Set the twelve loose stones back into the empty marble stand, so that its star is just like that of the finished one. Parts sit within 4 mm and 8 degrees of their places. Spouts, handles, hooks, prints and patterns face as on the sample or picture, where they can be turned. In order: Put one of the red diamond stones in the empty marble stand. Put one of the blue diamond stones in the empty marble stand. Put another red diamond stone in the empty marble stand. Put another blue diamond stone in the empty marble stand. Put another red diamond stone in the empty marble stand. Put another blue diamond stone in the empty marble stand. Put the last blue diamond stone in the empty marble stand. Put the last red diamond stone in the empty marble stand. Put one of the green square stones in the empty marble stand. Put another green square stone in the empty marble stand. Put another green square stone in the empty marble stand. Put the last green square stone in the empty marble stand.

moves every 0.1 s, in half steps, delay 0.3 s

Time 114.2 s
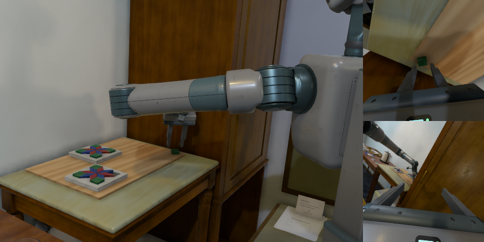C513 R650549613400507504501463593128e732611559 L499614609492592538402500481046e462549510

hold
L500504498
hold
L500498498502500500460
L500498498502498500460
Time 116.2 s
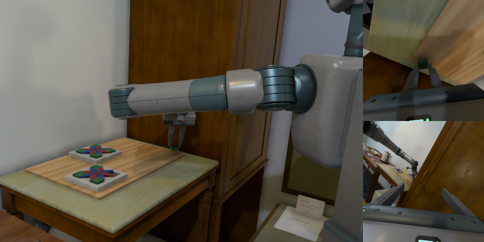C513 R651549613400507504501463593128e732611559 L498612607493592538401500483031e460547507

L423480381500532500500
L421486379500532500500
L423490379500532500500
L421492379500534500500
L421496379500534500500
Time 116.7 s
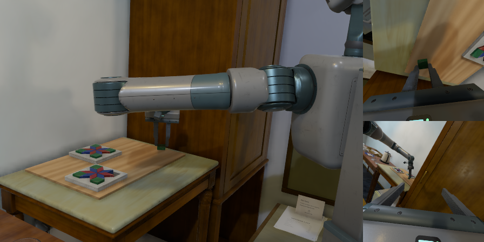C513 R650549612400507504501463593128e732611559 L483607584502592539400500505031e456538477

L421498379500534500500
L421500379500534500500
L423502377500532502500
L425506380500532502500e529468416
L430510388500530502500
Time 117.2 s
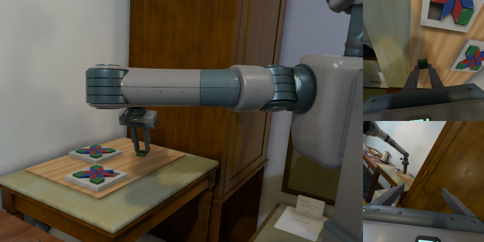C513 R650549613400507504501463593128e732611559 L466607559512592537404501528031e460528451

L437514404500528500500
L454518427500520500500
L471518452500514502500
L487512475
hold
